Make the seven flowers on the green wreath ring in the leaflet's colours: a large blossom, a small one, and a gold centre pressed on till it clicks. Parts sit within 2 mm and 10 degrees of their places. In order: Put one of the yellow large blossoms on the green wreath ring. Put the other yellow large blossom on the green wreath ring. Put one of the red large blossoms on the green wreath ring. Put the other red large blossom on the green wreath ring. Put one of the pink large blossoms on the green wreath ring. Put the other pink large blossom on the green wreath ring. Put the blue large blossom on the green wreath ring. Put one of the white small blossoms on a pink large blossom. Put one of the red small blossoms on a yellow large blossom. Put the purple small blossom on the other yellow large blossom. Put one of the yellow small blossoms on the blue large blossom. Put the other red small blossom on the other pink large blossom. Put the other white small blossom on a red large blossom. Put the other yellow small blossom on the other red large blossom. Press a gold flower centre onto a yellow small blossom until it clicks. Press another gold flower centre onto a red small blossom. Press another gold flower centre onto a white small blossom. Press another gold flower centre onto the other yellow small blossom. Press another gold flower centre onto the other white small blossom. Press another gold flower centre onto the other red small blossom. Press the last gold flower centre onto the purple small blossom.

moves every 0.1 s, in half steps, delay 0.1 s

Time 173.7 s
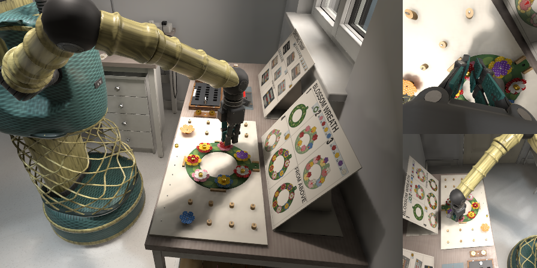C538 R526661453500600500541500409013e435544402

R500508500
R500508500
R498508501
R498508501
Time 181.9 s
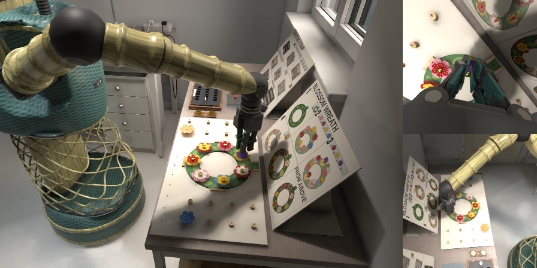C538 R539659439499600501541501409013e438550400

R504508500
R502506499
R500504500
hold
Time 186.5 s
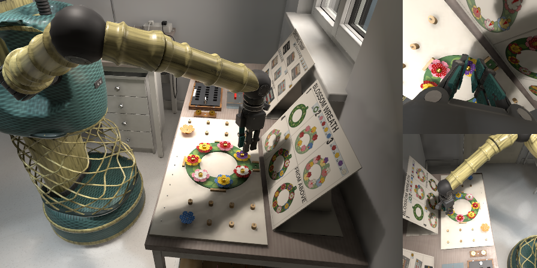C538 R540656439500600501541501409019e438550400

R500482500500500500540
R500464500500500500540
R496444498500500500540
R491426485500500500540e471474487
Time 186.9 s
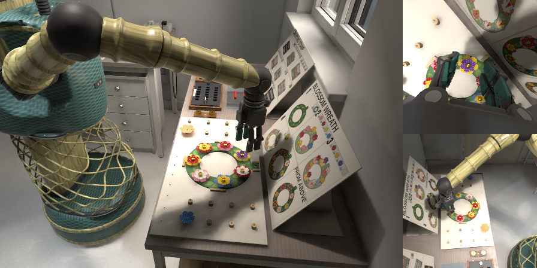C538 R540649439500600501541501409071e436547401

R481414465500500500540e457470475
R468426440500500500530e445474463
R455450419e437482452
R448476408e434496442
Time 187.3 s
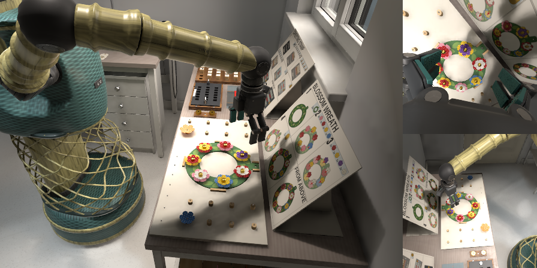C538 R535635429501600501541500409112e428542396

R447492401e435502439
R446500400e436508441
R448500403e436510445
R449498409e440512452
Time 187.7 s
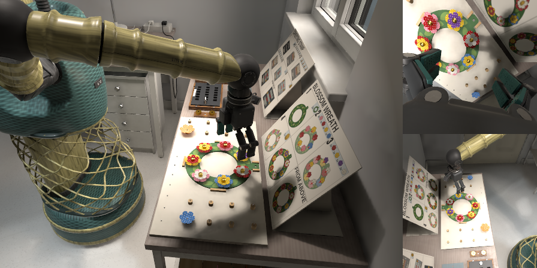C538 R522633406501600501541501409112e409543380

R454498418e444512459
R461498432e454510467
R469500446e465510474
R478498460498500501500e475506482
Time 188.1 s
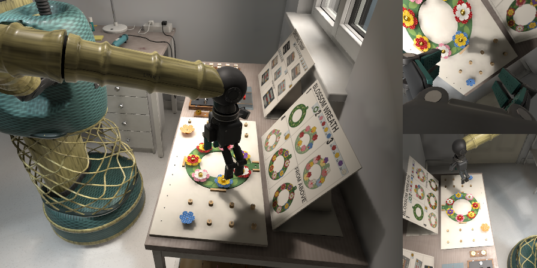C538 R514633392501600501541501409112e400545373

R486500473e484504489
R492498486e492502495
hold
hold
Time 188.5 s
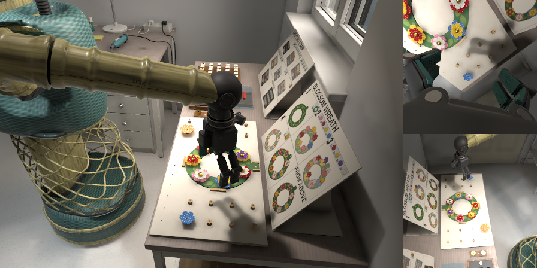C538 R511633387500600501541501409112e396546370

hold
hold
R500500500
hold
